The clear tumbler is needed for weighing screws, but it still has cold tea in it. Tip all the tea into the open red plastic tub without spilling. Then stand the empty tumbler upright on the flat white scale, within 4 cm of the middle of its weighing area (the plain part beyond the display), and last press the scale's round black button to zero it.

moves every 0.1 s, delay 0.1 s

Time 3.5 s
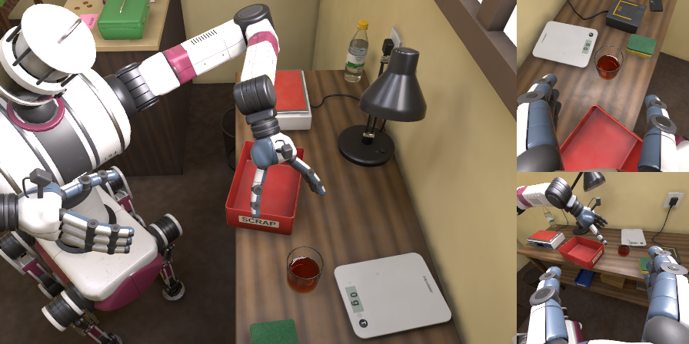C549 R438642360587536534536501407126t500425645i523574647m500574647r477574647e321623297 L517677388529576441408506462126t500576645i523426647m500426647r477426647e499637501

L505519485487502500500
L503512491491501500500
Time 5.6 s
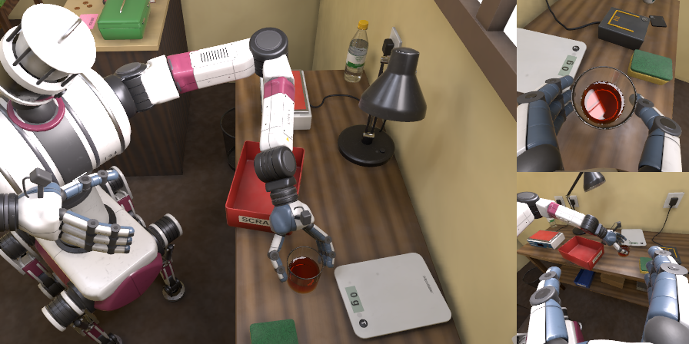C549 R438642360587536534536501407126t500425645i523574647m500574647r477574647e321623297 L526702363527565429407500464085t500552646i523449647m500449647r477449647e508643481

hold
Lt500496500i500504500m500504500r500504500
Lt500494500
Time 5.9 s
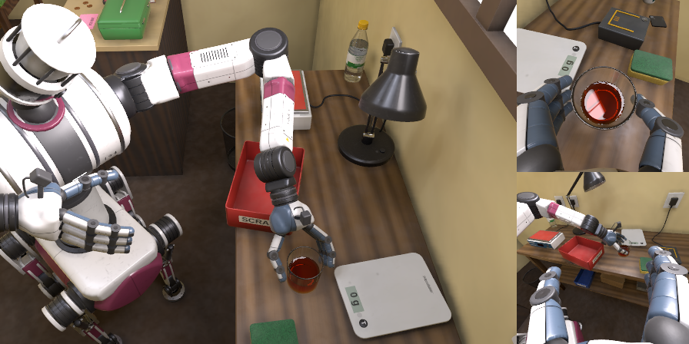C549 R438642360587536534536501407126t500425645i523574647m500574647r477574647e321623297 L526702362527565429407500464089t500554645i523447647m500447647r477447647e508643481

Li500505500m500505500r500504500
Li500505500m500505500r500505500
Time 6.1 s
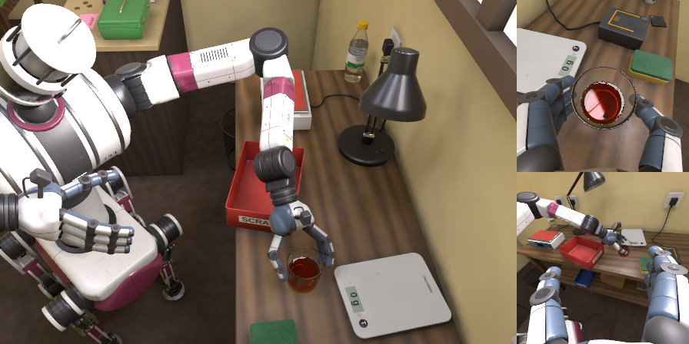C549 R438642360587536534536501407126t500425645i523574647m500574647r477574647e321623297 L526702363527565429407500464081t500550645i523451647m500451647r477451647e508643481

Li500505500m500505500r500505500
Li500505500m500505500r500505500
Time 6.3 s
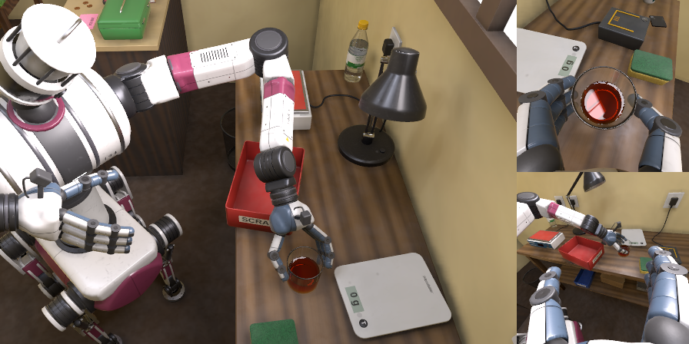C549 R438642360587536534536501407126t500425645i523574647m500574647r477574647e321623297 L526702363527565429407500464078t500549645i523453647m500453647r477452647e508643481

Lt500498500i500505500m500505500r500505500
Lt500497500i500505500m500500499r500505500
Lt500496500i500505500m500499500r500505500
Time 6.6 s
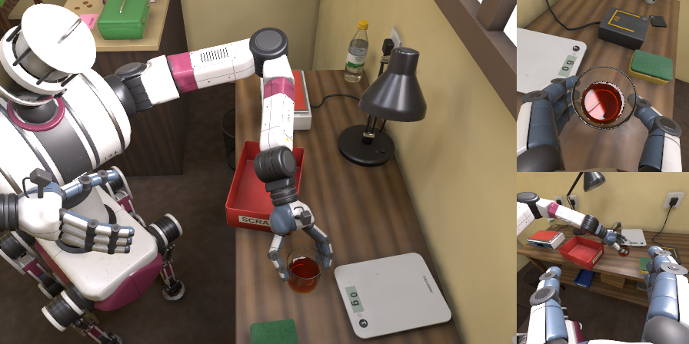C549 R438642360587536534536501407126t500425645i523574647m500574647r477574647e321623297 L526702363527565429407500464075t500548645i523457647m500456647r477457647e508643481

Lt500501500i500505500r500500499
Lt500496500i500502500m500503500r500502500
Lt500484499i500507499m500509500r500508499
Lt500473496i500513498m500515499r500514499
Lt500471494i500515497m500516498r500516498
L500499500t500470494i500517498m500518498r500518498
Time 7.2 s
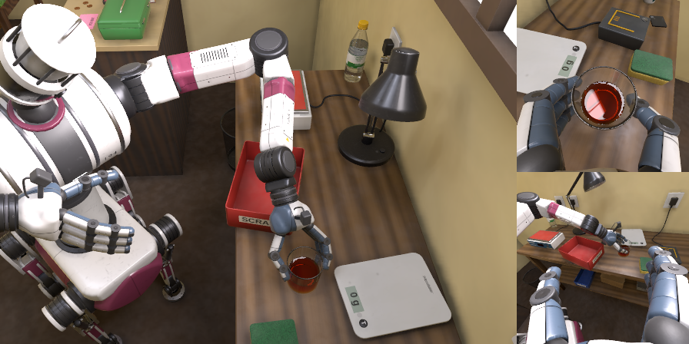C549 R438642360587536534536501407126t500425645i523574647m500574647r477574647e321623297 L526702363527565429407500464071t500545645i523460647m500457647r477459646e508643481

L500494500
L500487501
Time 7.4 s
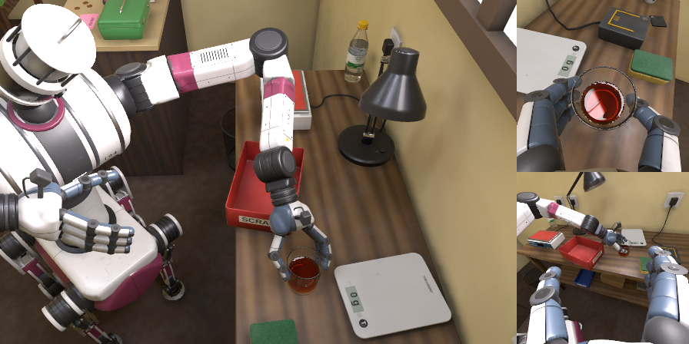C549 R438642360587536534536501407126t500425645i523574647m500574647r477574647e321623297 L526702362527565429407500464069t500544645i523461646m500457647r477459646e508643481

L500478502i500517497
L499471505
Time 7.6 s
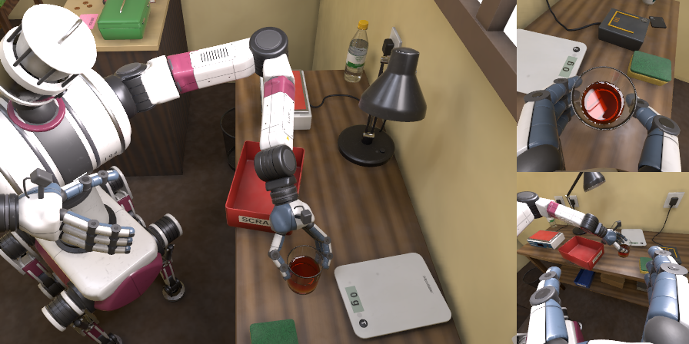C549 R438642360587536534536501407126t500425645i523574647m500574647r477574647e321623297 L526700363527565429407500464069t500544645i523461647m500457647r477460647e508643481

L497465512500499500500
L496462519
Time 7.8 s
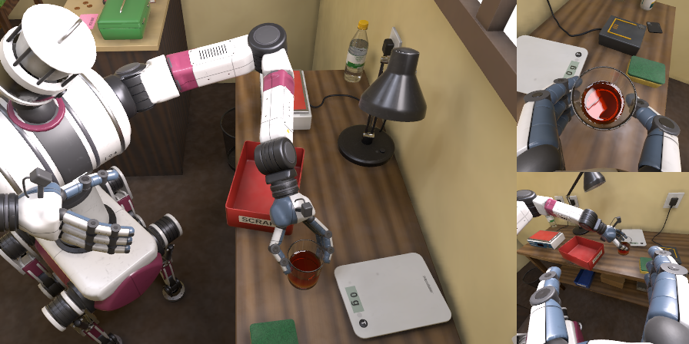C549 R438642360587536534536501407126t500425645i523574647m500574647r477574647e321623297 L526694364527565429407500464069t500544645i523461647m500457647r477460647e507640483

L495465528500498500500
L494472536500498500500
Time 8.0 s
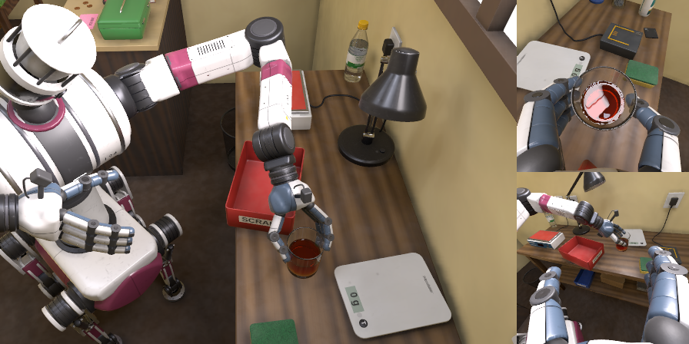C549 R438642360587536534536501407126t500425645i523574647m500574647r477574647e321623297 L525686367528565429407500463069t500544645i523461647m500457647r477460647e505638487

L493481542500498500500
L493487545
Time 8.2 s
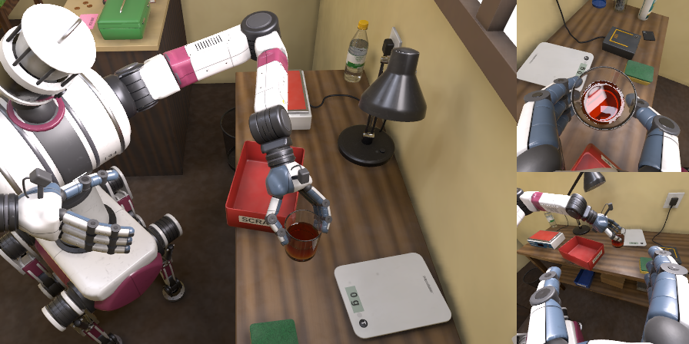C549 R438642360587536534536501407126t500425645i523574647m500574647r477574647e321623297 L524680375529565430408500461069t500544645i523461647m500457647r477460647e503639495

L493491547503500499500
L494493547505503498500
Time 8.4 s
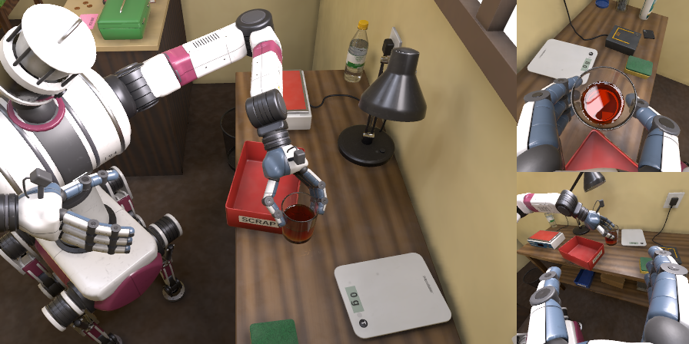C549 R438642360587536534536501407126t500425645i523574647m500574647r477574647e321623297 L522677384530565430408500460069t500544645i523461647m500457647r477460647e499642504

L495494547507505496500
L496496547509507494500
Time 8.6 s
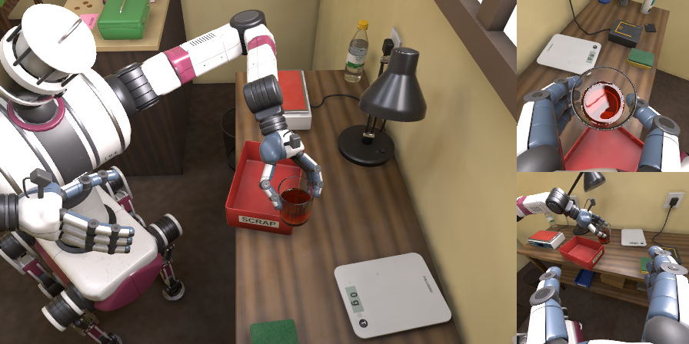C549 R438642360587536534536501407126t500425645i523574647m500574647r477574647e321623297 L521676394530567432408503462069t500544645i523461647m500457647r477460647e494647512

L497498547510509493500
L497499547510511492500
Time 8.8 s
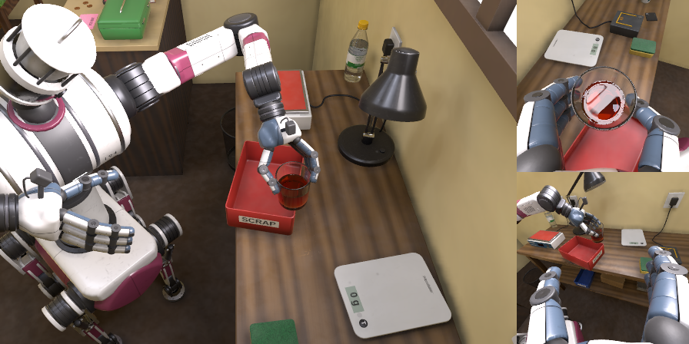C549 R438642360587536534536501407126t500425645i523574647m500574647r477574647e321623297 L520675404530569434406509467069t500544645i523461647m500457647r477460647e489653519

L497500546510511492500
L498500542509511492500
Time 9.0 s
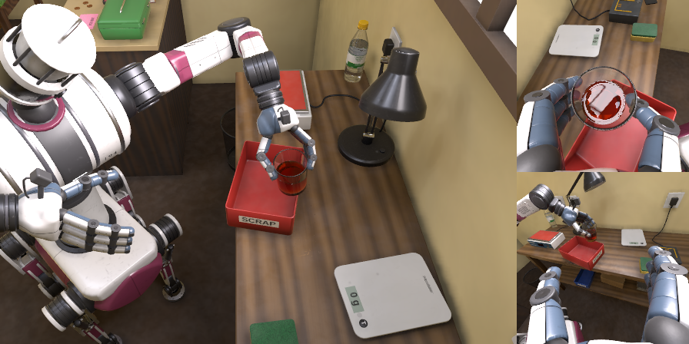C549 R438642360587536534536501407126t500425645i523574647m500574647r477574647e321623297 L520675414529572437405517475069t500544645i523461647m500457647r477460647e484659524

L498501534508510494500
L499501527506509495500
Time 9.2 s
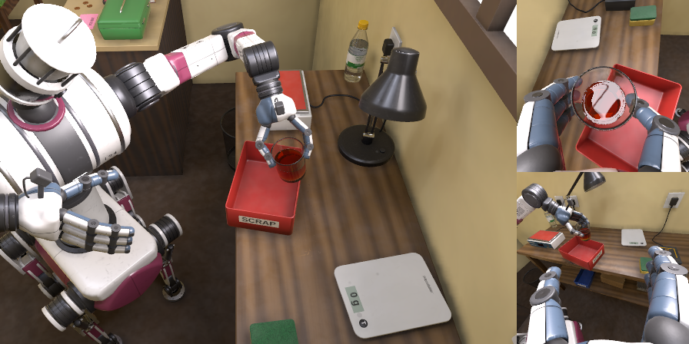C549 R438642360587536534536501407126t500425645i523574647m500574647r477574647e321623297 L519675421529574439404522481069t500544645i523461647m500457647r477460647e480664528

L499501519504507496500
L499501513503504497500
